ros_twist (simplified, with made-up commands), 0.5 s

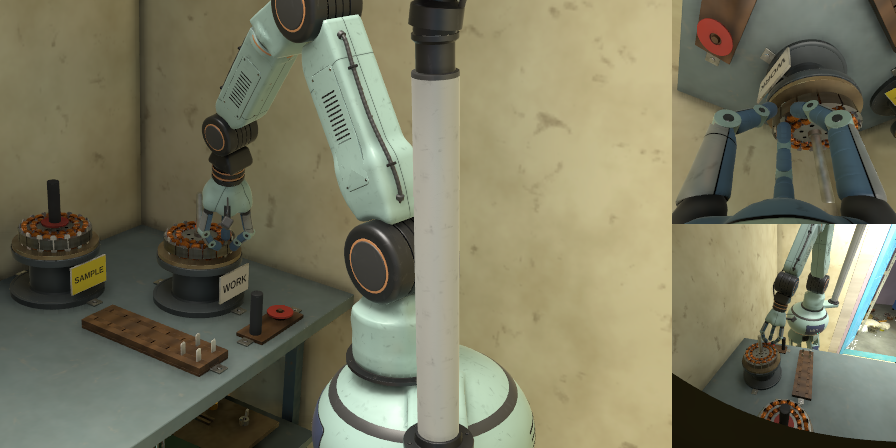R 300 -367 151, 7 -29 -95, 94 -29 16, 18, tips 0 -18 147, 15 8 146, -15 8 145. Base. Camera 6 1157 806, 5 -93 -37, -99 -8 7

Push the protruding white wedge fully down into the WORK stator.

twist: {linear: {x: -0.001, y: 0.014, z: 0.061}, angular: {x: 0.06, y: 0.01, z: -0.18}}
gripper: {position: 0.021}
thumb: {thumb_x: 0.000, thumb_y: 0.000, thumb_z: 0.000}
index: {index_x: 0.000, index_y: 0.002, index_z: 0.000}
middle: {middle_x: -0.002, middle_y: 0.000, middle_z: 0.000}
cmd_vel: {linear: {x: 0.000, y: 0.000}, angular: {z: 0.000}}
